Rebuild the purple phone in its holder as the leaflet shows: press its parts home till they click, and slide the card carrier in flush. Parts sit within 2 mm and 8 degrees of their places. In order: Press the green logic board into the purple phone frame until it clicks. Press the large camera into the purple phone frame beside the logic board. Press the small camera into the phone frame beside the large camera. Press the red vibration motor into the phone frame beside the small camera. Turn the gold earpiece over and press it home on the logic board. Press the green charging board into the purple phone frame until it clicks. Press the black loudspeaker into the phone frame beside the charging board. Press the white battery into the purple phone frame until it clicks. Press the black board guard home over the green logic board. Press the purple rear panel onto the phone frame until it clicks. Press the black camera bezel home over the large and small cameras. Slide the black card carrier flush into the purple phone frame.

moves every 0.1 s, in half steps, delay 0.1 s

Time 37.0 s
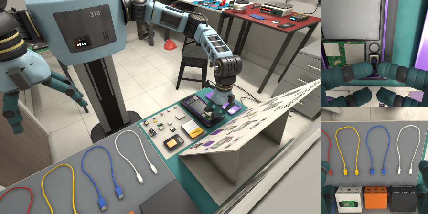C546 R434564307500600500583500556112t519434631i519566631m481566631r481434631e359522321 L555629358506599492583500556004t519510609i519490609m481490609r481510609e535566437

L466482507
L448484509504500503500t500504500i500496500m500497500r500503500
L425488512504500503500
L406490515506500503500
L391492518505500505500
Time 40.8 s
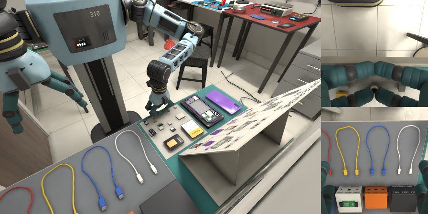C546 R434564307500600500583500556112t519434631i519566631m481566631r481434631e360522321 L493634368498600503583500556000t519507609i519493609m481492609r481508609e531575433

hold
hold
L500494502m500504498r500496498
L502486502
L514474502
L532464501
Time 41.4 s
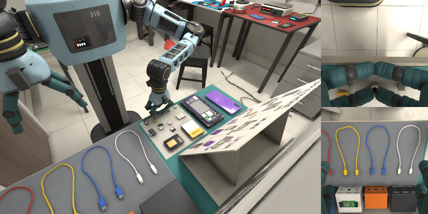C546 R434564307500600500583500556112t519434631i519566631m481566631r481434631e360522321 L493633368498600503583500556000t519506609i519493609m481492610r481508610e531574434

L560464502
L589468503500502500500
L613474505
L627482505
L633488504
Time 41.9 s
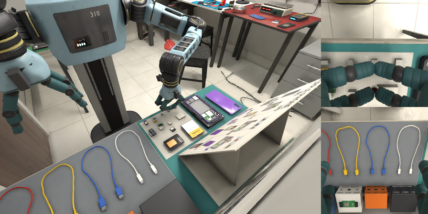C546 R434564307500600500583500556112t519434631i519566631m481566631r481434631e359522321 L509626369497600503583500555000t519506609i519493609m481492610r481508610e534568441

L633494504
L631500504
L627506503
L613512505
L593516503
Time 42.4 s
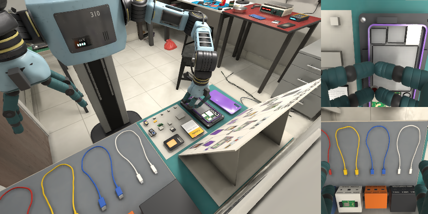C546 R434564307500600500583500556112t519434631i519566631m481566631r481434631e359522321 L537626369497600503583501555000t519506609i519493609m481492610r481508610e536566444

L562520502
L534522502
L514518502
hold
hold
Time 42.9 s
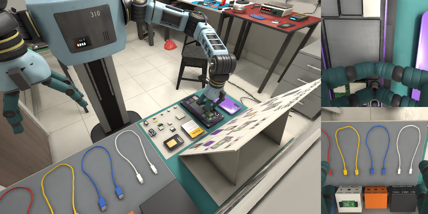C546 R434564307500600500583500556112t519434631i519566631m481566631r481434631e359522321 L548630369497600503583501555000t519506609i519493609m481492610r481508610e535566443

hold
hold
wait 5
L498502500
L498504498
hold
